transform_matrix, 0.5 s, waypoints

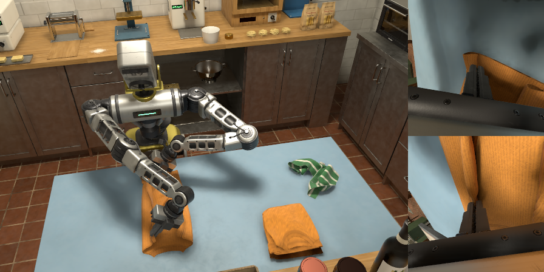R 530 -29 848, 1 -58 -81, 0 81 -58, 3. L 222 -25 848, 1 -66 -75, 0 75 -66, 2. Base. Camera 1356 33 1932, -78 13 -62, 18 98 -2
right matrix: -1.000 -0.004 0.007 0.530 -0.007 0.815 -0.580 -0.029 -0.003 -0.580 -0.815 0.848; gripper: 0.003
left matrix: -1.000 -0.004 0.006 0.222 -0.007 0.754 -0.657 -0.025 -0.002 -0.657 -0.754 0.848; gripper: 0.002
base: 0.000 0.000 0.000

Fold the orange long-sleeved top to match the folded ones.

right matrix: -1.000 -0.004 0.007 0.530 -0.007 0.814 -0.581 -0.029 -0.003 -0.581 -0.814 0.849; gripper: 0.018
left matrix: -1.000 0.002 0.005 0.222 -0.001 0.813 -0.582 -0.017 -0.005 -0.582 -0.813 0.851; gripper: 0.017
